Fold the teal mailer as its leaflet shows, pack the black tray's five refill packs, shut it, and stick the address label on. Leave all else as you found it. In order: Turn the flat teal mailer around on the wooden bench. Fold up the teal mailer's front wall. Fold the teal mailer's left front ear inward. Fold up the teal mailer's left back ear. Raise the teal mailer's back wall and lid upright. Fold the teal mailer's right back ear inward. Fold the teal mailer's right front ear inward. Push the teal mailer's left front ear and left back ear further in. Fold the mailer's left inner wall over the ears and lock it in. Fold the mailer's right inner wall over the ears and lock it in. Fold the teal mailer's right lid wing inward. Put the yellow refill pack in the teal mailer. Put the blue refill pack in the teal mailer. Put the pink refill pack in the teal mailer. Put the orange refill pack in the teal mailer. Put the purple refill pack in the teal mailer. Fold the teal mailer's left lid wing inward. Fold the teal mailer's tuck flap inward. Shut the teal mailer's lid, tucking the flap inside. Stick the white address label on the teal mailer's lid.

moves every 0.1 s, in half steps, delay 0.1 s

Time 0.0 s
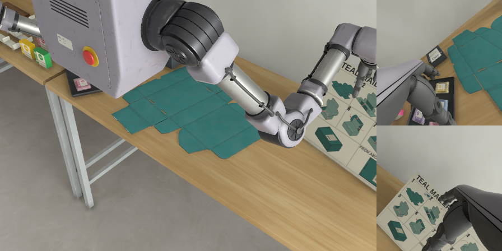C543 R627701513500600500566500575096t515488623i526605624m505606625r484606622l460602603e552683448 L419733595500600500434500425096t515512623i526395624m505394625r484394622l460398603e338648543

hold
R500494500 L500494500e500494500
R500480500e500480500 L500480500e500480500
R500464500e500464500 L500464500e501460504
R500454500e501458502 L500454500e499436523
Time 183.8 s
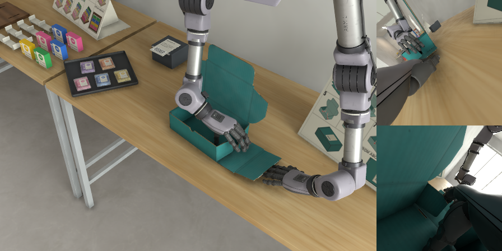C543 R533767521529595486586468459096t514489623i526606624m505606625r484606621l461599605e502659568 L578782476489598513564518425030t555396574i530356597m505347602r480355598l456379587e603669482

R503508508496482495500i500499500
Rt502498500 Lm500499499
R500508503
R500510503498498494500
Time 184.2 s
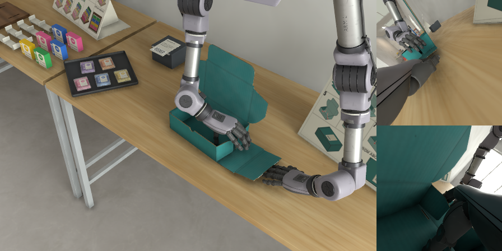C543 R534767522529595488589468466096t515488623i526605624m505606625r484606621l461599605e502660567 L578782476489598513564517425030t555396574i530356597m505346602r480355598l456379587e603669482

Rt502498499
hold
Ri499495501m500492500r501494500l501495502 Lm500500499
Ri499489503m500485501r501485503
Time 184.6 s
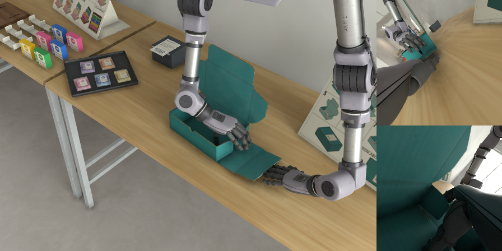C543 R534767522529595489589469466096t515488623i526604624m505604625r484605622l461597606e502660567 L578782476489598513564517425030t555396574i530356597m505347602r480355598l456379587e603669482

Ri499485503m500485501r501485502l503488504
Ri499485502m500489501r501485501l503488504 Lm500500499
Ri499485501m500485498r501485500l503488503 Lm500499499
Ri499485500m500485498r501485499l503487502
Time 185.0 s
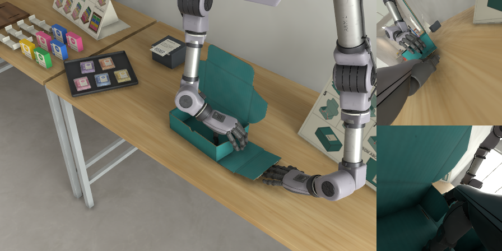C543 R534767522529595489589469466082t515488623i524585627m505585626r486584624l465580611e502660567 L578782476489598513564518425030t555396574i530356597m505347602r480355598l456379587e603669482

Ri499485499m500486497r501486498l503487501 Lm500498499l500499498
Ri499485498m500486496r501486497l503487500 Lm500499500l500498497
Ri499485497m500487495r501486496l503487499 Lm500500501
Ri499486497m500487495r501487496l503487498 Lm500500499
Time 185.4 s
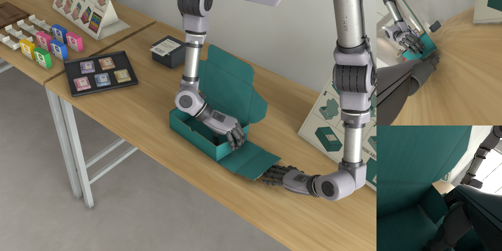C543 R534767522529595489589469466061t515488623i522564625m505564620r488563619l469560612e502660567 L578782476489598513564517425030t555396574i530356597m505346602r480355598l456379587e603669482

Ri499486496m500488494r501487495l503488498 Lm500500499
Ri499486495m500488493r501488494l502491498 Lm500499498
Ri499487494m500489493r501488493l501494498 Lm500499498
Ri499488494m500490494r501489493 Lm500498497
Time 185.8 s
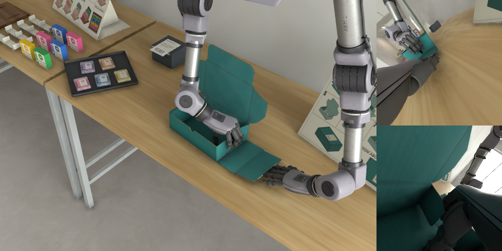C543 R534767522529595489589469466046t515488622i521548620m505550613r489549613l472549609e502660567 L578782476489598513564517425029t555396574i530356597m505348605r480355598l456379587e603669482

Ri499490496m500491495r501489492l500498499
Ri499493498m500492495r501490492l500498498 Lm500498497r500499499
Ri500496500m500493496r501491491l500498498 Lr500500499
Ri500503503r500494492l501497498 Lm500497496r500499499
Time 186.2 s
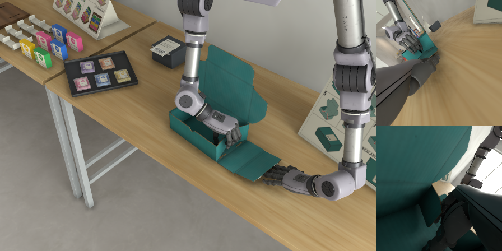C543 R534767522529595489589469466036t515488622i520539617m505539606r490536603l472546607e502660567 L578782476489598513564518425029t555396574i530356597m505349605r480355598l456379587e603669482

Ri501510505r500494492l501496497 Lm500497495r500500499
Rr500495492l501496497 Lm500497495
Ri500503501r500495492l501497497 Lm500499498r500500499
Ri500498499r500498494l501497497 Lm500500499r500499500
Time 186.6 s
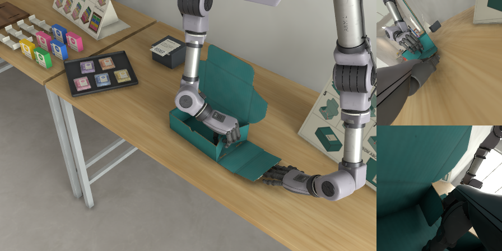C543 R534767522529595489589469466040t515488622i521548621m505537605r490529593l473541603e502660567 L578782476489598513564518425029t555396574i530356597m505349605r480356598l456379587e603669482

Ri500497498r500501496l501497497 Lm500501500r500500501
Ri500497497r500504499l501497497 Lm500497497r500500499
Rr500504501l500497497 Lm500497496r500500499
Ri500498498r500502502l500498497 L500502500499500498500m500497495r500499499
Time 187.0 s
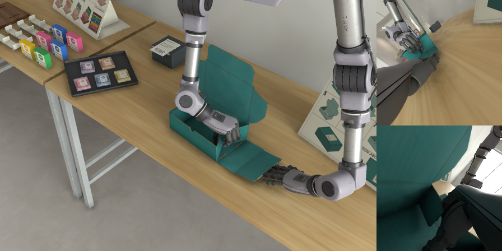C543 R534767522529595489589469466038t515488622i520545619m505537605r490532590l474537599e502660567 L578782476488598513564518425029t555396574i530357597m505349605r480356598l456379587e603669482

Ri500499499r500500502l500498497 Lm500495494r500500501l500499498
Ri500501501l500498497 Lm500498496r500499500l500498497
Ri500502502l500498497 Lm500499498
Rr500499500l500498497 L489498513
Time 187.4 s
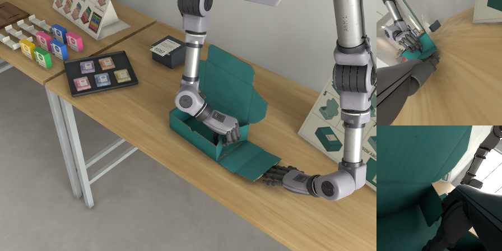C543 R534767522529595489589469466038t515488622i520545619m505537605r490532592l474535595e502660567 L579782476489599513564517425029t555396574i530357597m505347602r480355597l456379587e603669482

Rl500499497 L474498532m500499498r500501500
Rl500499497 L461496548
Ri500499500l500499497 L456490552m500499499
Ri500498499l500499496 L457478549497500500500m500500501
